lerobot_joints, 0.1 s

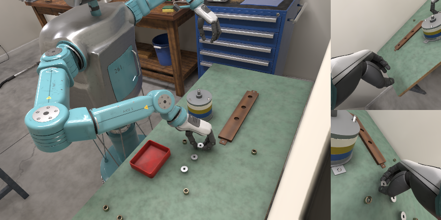R joints 99 57 -99 110 56 -55 54, 561 -238 17, 0 0 -100, 98 19 0, 14, tips 15 32 124, 24 61 126, 6 62 125. L joints 120 66 -91 130 77 -74 53, 468 225 168, 0 0 -100, -97 25 0, 27, tips 15 -26 125, 23 -68 126, 6 -68 126. Torso joints 235. Base. Camera 722 -700 606, -38 66 -65, 91 39 -14
{"right_j1.pos": 99.2, "right_j2.pos": 56.8, "right_j3.pos": -99.3, "right_j4.pos": 109.9, "right_j5.pos": 55.9, "right_j6.pos": -55.0, "right_j7.pos": 54.3, "right_grip.pos": 15, "right_thumb_x.pos": 14.8, "right_thumb_y.pos": 31.9, "right_thumb_z.pos": 124.1, "right_index_x.pos": 23.9, "right_index_y.pos": 60.9, "right_index_z.pos": 125.5, "right_middle_x.pos": 6.2, "right_middle_y.pos": 61.5, "right_middle_z.pos": 125.3, "left_j1.pos": 119.6, "left_j2.pos": 65.9, "left_j3.pos": -90.9, "left_j4.pos": 130.2, "left_j5.pos": 77.1, "left_j6.pos": -73.9, "left_j7.pos": 53.1, "left_grip.pos": 28, "left_thumb_x.pos": 15.0, "left_thumb_y.pos": -25.8, "left_thumb_z.pos": 124.6, "left_index_x.pos": 23.4, "left_index_y.pos": -68.1, "left_index_z.pos": 125.8, "left_middle_x.pos": 6.3, "left_middle_y.pos": -67.6, "left_middle_z.pos": 125.5, "t1.pos": 235.0, "forward.pos": 0.0, "left.pos": 0.0, "turn_left.pos": 0.0}

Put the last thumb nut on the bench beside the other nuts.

{"right_j1.pos": 99.1, "right_j2.pos": 56.8, "right_j3.pos": -99.4, "right_j4.pos": 109.9, "right_j5.pos": 55.9, "right_j6.pos": -55.0, "right_j7.pos": 54.2, "right_grip.pos": 1, "right_thumb_x.pos": 15.8, "right_thumb_y.pos": 41.5, "right_thumb_z.pos": 121.2, "right_index_x.pos": 22.6, "right_index_y.pos": 55.2, "right_index_z.pos": 123.9, "right_middle_x.pos": 6.1, "right_middle_y.pos": 57.1, "right_middle_z.pos": 123.6, "left_j1.pos": 119.6, "left_j2.pos": 65.9, "left_j3.pos": -90.9, "left_j4.pos": 130.1, "left_j5.pos": 77.1, "left_j6.pos": -73.9, "left_j7.pos": 53.1, "left_grip.pos": 28, "left_thumb_x.pos": 15.0, "left_thumb_y.pos": -25.5, "left_thumb_z.pos": 124.7, "left_index_x.pos": 23.4, "left_index_y.pos": -67.9, "left_index_z.pos": 126.0, "left_middle_x.pos": 6.2, "left_middle_y.pos": -67.4, "left_middle_z.pos": 125.7, "t1.pos": 234.9, "forward.pos": -0.1, "left.pos": -0.2, "turn_left.pos": 0.0}
